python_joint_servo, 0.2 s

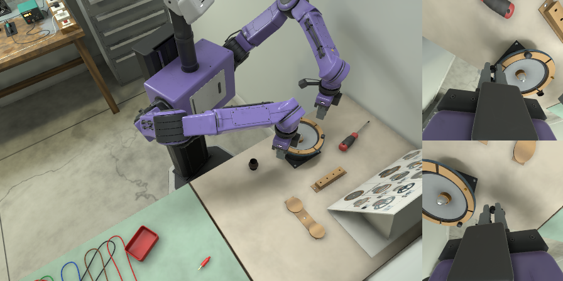R joints 134 15 58 89 -18 -93 70, 488 -35 133, 0 0 -100, 23 -97 0, 13. L joints 145 34 41 97 -21 -91 74, 507 203 131, 0 0 -100, 15 -99 0, 13. Torso joints 609. Base. Camera 743 -567 1000, -45 39 -80, 75 65 -10
right.servo_j([2.343, 0.261, 1.007, 1.546, -0.313, -1.625, 1.229])
right.gripper.move(0.013)
left.servo_j([2.524, 0.588, 0.708, 1.694, -0.361, -1.596, 1.297])
left.gripper.move(0.013)
torso.move(0.609)
base.move(0.000, 0.000, 0.000)

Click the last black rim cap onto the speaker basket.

right.servo_j([2.251, 0.132, 1.067, 1.348, -0.305, -1.688, 1.097])
right.gripper.move(0.000)
left.servo_j([2.632, 0.572, 0.667, 1.826, -0.320, -1.535, 1.520])
left.gripper.move(0.000)
